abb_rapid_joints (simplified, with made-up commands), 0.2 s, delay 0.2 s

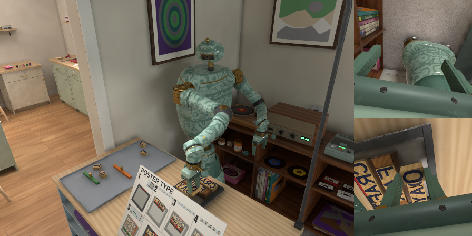R joints 93 -5 99 86 64 96 66, 444 -517 932, -1 0 -100, 6 -100 0, 39. L joints 25 43 -54 116 75 -110 92, 331 207 762, 0 0 -100, 0 -100 0, 110. Torso joints 339. Base. Camera 1102 -1137 1711, -70 57 -42, 65 76 -4
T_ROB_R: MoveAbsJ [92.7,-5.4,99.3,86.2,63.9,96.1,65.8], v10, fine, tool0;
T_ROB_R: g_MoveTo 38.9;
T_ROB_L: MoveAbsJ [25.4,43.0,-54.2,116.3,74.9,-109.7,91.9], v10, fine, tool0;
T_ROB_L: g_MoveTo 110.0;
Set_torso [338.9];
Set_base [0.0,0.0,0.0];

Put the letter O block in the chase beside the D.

T_ROB_R: MoveAbsJ [92.8,-5.1,99.4,86.3,64.0,96.1,65.5], v10, fine, tool0;
T_ROB_R: g_MoveTo 29.9;
Set_base [-0.2,-0.2,0.0];
